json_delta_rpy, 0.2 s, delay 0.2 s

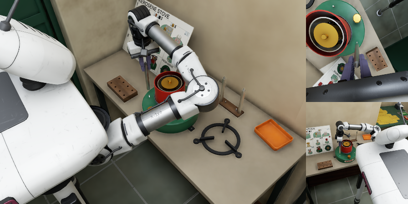R 576 232 1034, 0 0 -100, -96 27 0, 14. Base. Camera 152 -546 1773, 34 59 -73, 82 -56 -8

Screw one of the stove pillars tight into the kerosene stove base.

{"arm": {"position": {"x": 0.1, "y": -0.8, "z": -17.8}, "grip": 0.07}}
